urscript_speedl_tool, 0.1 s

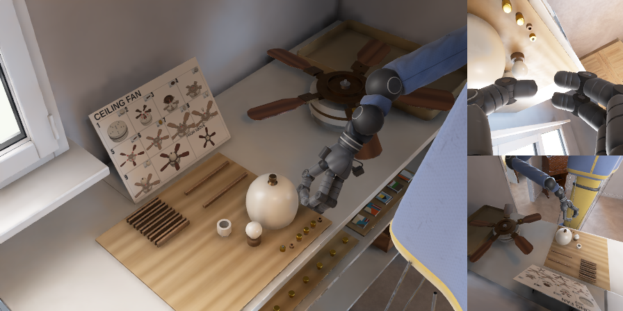R 155 1025 965, -58 74 -35, 20 -29 -94, 18, tips 0 -21 159, 15 20 160, -15 19 160. Base. Camera 1996, -2 66 75, 100 3 0

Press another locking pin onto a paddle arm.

speedl(in_tool([0.023, -0.019, 0.028, -0.23, 0.77, -0.74]), a=5)
rq_move(224)
set_thumb([0.000, 0.000, 0.000])
set_index([0.000, 0.000, 0.000])
set_middle([0.000, 0.000, 0.000])
set_base([0.000, 0.000, 0.00])
